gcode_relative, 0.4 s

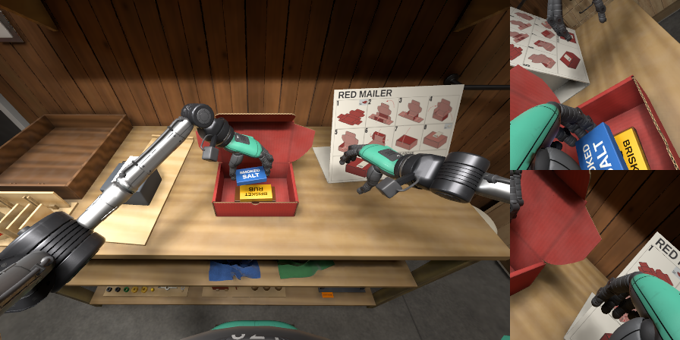R 452 -258 1008, 28 9 -96, 91 28 30, 72, tips 15 3 125, 21 90 126, 4 90 125, -12 91 122, -28 92 108. L 486 13 976, 1 -2 -100, -19 98 -2, 81, tips 16 0 125, 21 -96 126, 4 -96 125, -13 -95 122, -28 -92 108. Base. Head 0 45. Camera 98 0 1403, 69 0 -73, 0 -100 0

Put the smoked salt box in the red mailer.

T1 G91 G1 X0.0 Y0.0 Z0.0 A0.0 B0.0 C0.0 S72.3
T2 G91 G1 X-1.2 Y1.9 Z-52.3 A0.0 B0.0 C0.0 S66.2
T2 M100 (thumb) 1.0 -0.1 0.2
